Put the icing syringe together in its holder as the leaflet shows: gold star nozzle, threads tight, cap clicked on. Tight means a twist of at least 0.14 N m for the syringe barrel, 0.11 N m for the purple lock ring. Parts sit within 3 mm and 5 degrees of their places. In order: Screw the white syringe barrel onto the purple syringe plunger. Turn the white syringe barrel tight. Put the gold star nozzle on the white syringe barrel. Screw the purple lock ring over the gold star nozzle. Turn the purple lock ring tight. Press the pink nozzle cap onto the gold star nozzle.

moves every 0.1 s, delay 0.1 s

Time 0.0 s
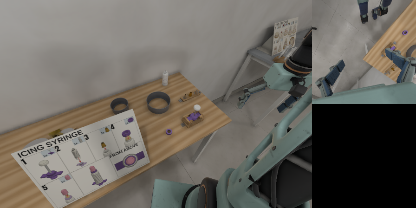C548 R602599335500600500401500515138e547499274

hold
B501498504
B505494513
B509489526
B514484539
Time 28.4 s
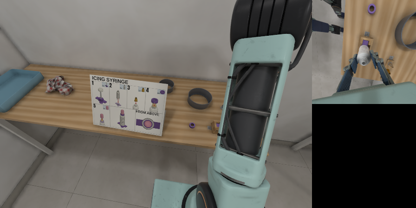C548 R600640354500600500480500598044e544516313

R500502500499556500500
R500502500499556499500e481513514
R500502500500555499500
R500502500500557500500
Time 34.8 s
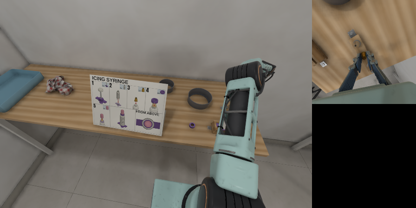C548 R634662392500600500538500592019e571564338

R500498500
R500490500
R498480498500499500500
R492470491500492500500
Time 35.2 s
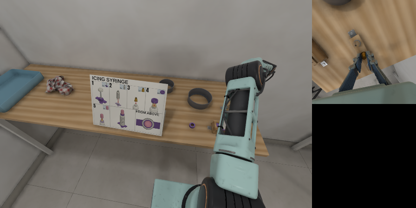C548 R634661392500600500538500592019e571563338

R484464483500483500500
R477463476499472500500e474453488
R474465471499464500500e474452483
R473467469499460500500
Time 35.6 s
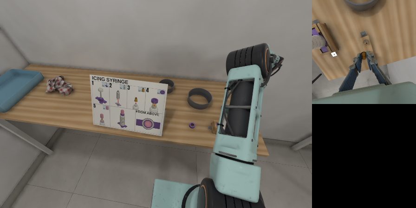C548 R628647385501600501515499599019e563547334

R473469469498459501500
R472469469498458500500
R472469470499458500500
R472469469499458501500
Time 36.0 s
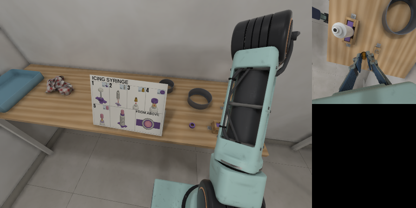C548 R615632370501600501449500586019e552521317

R473471470498461501500
R474475471498468501500
R476482474499477500500
R483495482499487500500
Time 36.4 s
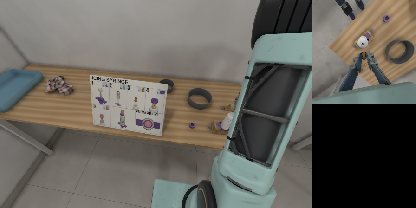C548 R605621359500600501415500553019e548511304

R492506491
R497507497499499501500
hold
hold
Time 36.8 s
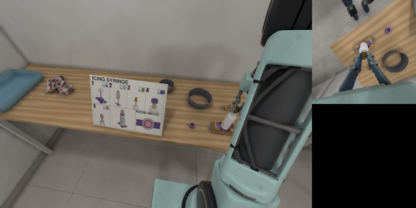C548 R600621354500600500409500542019e547507299

R501500500
R501502500
R500506500
R500510500
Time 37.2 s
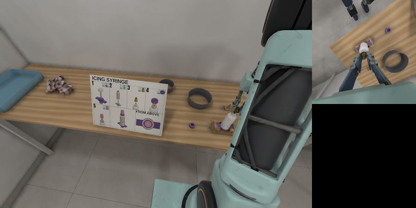C548 R600621354500600500409500542019e547508299

R500511500
R500510499
R500508500
R500506500
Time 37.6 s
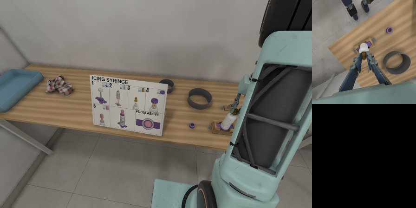C548 R600626354500600500409500542019e548509301

hold
hold
R500502500500500500515
hold
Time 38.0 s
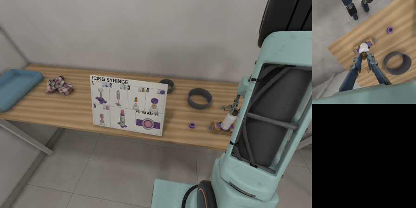C548 R600627354500600500409500542019e548509302

hold
hold
R500493500
R500481500
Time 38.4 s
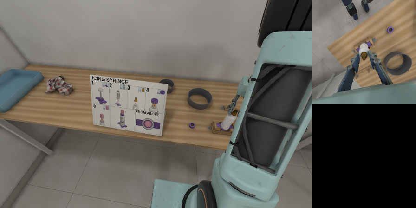C548 R600627354500600500409500542034e548509302

R497472501500499500520
R492470502500498500500
R480478503499493500500
R464490505499486500500
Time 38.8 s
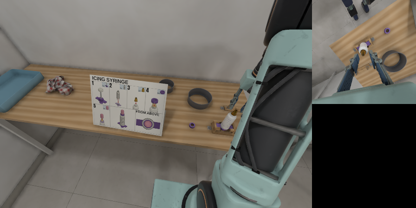C548 R597616354500600500408500540050e545505295

R453502506500479500500e485495489
R449509507500472500500
R452516507500470500500
R456522506500470501500
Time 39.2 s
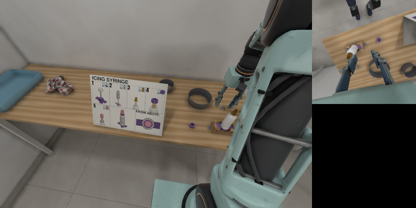C548 R580616357501600500401501512054e540503291

R462528505500471501500
R468535504500472501500
R474541503500471500500
R480548503500469500500
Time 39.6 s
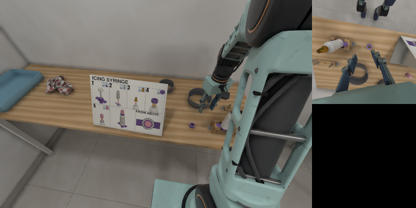C548 R562630360500600500407500464054e537506297

R485552502500470501500
R491553501500474501500
R496545500501482500500
R498534499501491500500
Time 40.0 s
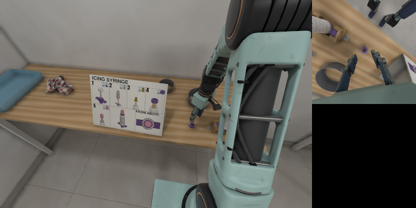C548 R557650360500600499427500431054e539512308

R500520500501497500500
R500508500
hold
R500499500
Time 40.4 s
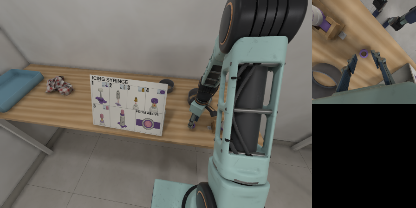C548 R556660360501600500434500425054e541517314

hold
R501504500
R501512501
R500515501
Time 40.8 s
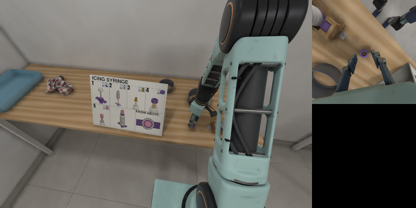C548 R556661360501600500434500425054e541517315

R500513500
R500508500500500501460
R500503500500500501460
R500500500500500500460
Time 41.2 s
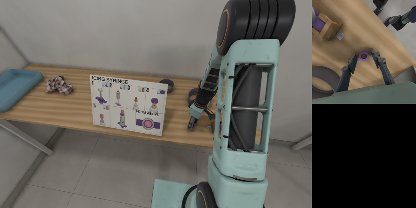C548 R556666361500600500434500425054e542521318

R500500500500500500460
R500500500500500500465
hold
R500495500
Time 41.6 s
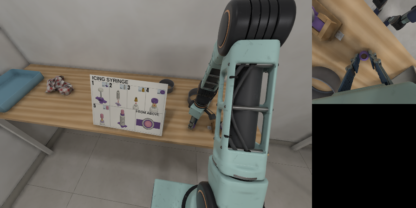C548 R556666361500600500434500425034e542521318

R501485499500499500500
R504473496500494500500e497483481
R510462491500486500500
R517456486500476500500
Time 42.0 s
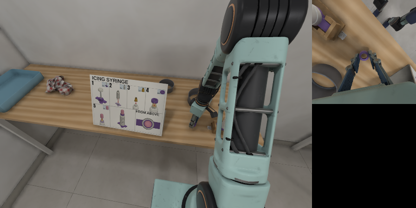C548 R557658359500600500439500421033e542514310

R523457482500467500500
R528459482499462500500
R532460483499460500500
R536461487499460500500
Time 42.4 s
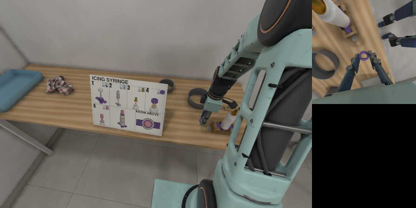C548 R566641353500600501477501403033e547506297

R539462492500460500500
R540463498500460500500
R541464504500459500500
R540469509499464499500
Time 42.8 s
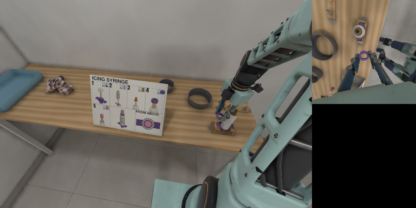C548 R582624349500600501536501407033e552502285

R537476513499474499500
R529488513500484500500
R518502509500493500500
R508508505
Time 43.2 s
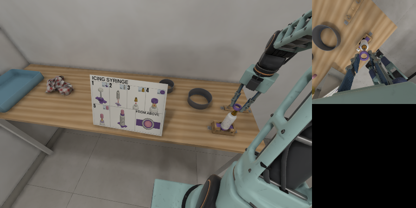C548 R599614353499600499571500430033e559505288

R502505502501499499500
hold
hold
hold
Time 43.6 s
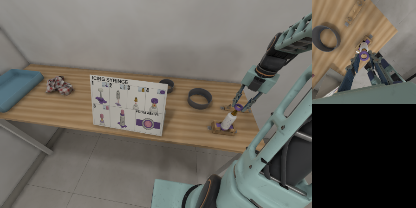C548 R600616354500600500572500431033e559505288

R500510500e499502506
R499519500
R499524500
R500522499
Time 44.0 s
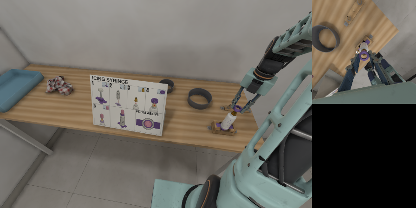C548 R600620354500600500572500431033e559506290

R500517499
R500512500500504500500
R500506500500523500500
R500502500500544500500
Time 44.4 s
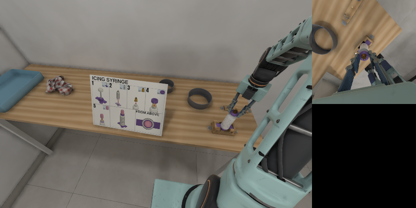C548 R600627354500600500567500426033e560507294

R500501500500553500500
R500501500500555500500
R500501500500556500500
R500501500500556500500
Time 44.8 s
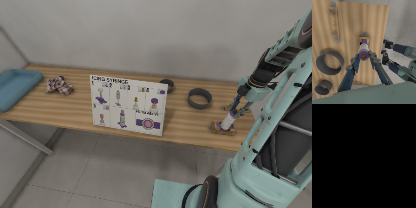C548 R600628354500600500507500400033e558508295

R500501500499556500500
R500501500499556500500
R500501500500556500500e488503509
R500501500500555500500
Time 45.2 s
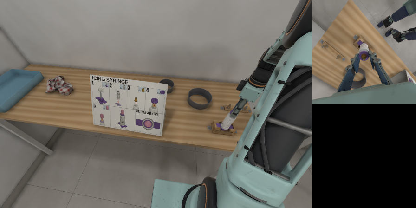C548 R600628354500600500430500428033e554508298

R500501500500556500500
R500501500500555500500
R500501500500556500500
R500501500499556500500
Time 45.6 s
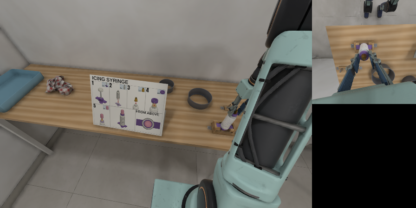C548 R600628354500600500401500512033e548509302

R500501500499556500500
R500501500500555500500e486505511
R500501500500555500500
R500501500500555500500
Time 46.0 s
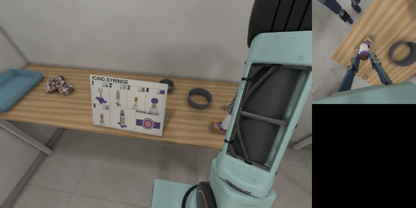C548 R600628354500600500434500575033e544510305

R500501500500555500500
R500501500500555500500
R500501500499555500500
R500501500499556500500e483512515
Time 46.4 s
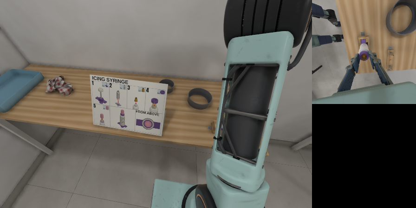C548 R600628354500600500510500600033e539513309

R500501500500555500500
R500501500500555500500
R500501500499554500500
R500501500499555500500e482517517
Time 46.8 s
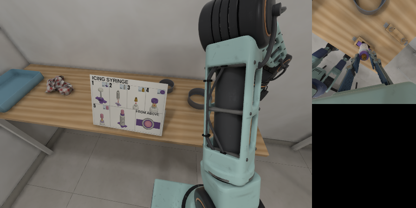C548 R600628354500600501586500551033e531519316

R500501500499555500500
R500501500499554500500
R500501500500554500500
R500501500500554499500
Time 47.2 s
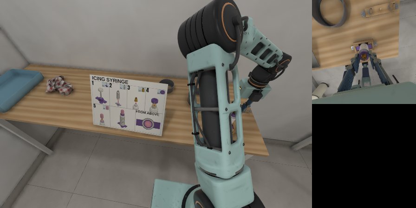C548 R600628354500600500596500472033e524526322

R500501500500555500500e486522515
R500501500500551500500
R500501500499532500500
hold
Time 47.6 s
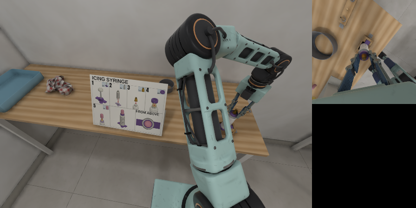C548 R600628354500600500550500413033e519534327

R500501500500502500500
hold
R500501500500500500512
hold
